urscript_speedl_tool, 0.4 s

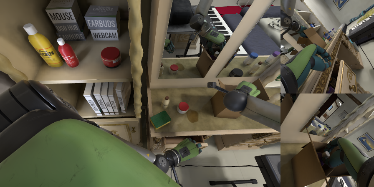R 468 529 329, 41 90 16, 66 -41 64, 20, tips 15 29 124, 24 62 124, 7 65 125, -10 40 61, -21 39 55. L 264 682 112, 53 81 27, -75 59 -31, 4, tips 15 -37 124, 24 -57 126, 6 -56 126, -10 -40 66, -21 -39 60. Camera 1438, 0 84 54, 100 0 0

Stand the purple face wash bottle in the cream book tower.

speedl(in_tool([-0.004, 0.009, -0.021, 0.00, 0.00, 0.00]), a=5) # right
rq_move(243) # right
set_thumb([0.002, 0.007, -0.003]) # right
set_index([0.000, -0.003, -0.001]) # right
set_middle([-0.001, -0.003, 0.000]) # right
set_ring([0.000, 0.001, -0.007]) # right
set_little([-0.002, 0.002, -0.007]) # right
speedl(in_tool([0.000, 0.000, 0.000, 0.00, 0.00, 0.00]), a=5) # left
rq_move(244) # left
set_thumb([0.000, 0.000, 0.000]) # left
set_index([0.000, 0.000, 0.000]) # left
set_middle([0.000, 0.000, 0.000]) # left
set_ring([0.000, 0.000, 0.000]) # left
set_little([0.000, 0.000, 0.000]) # left
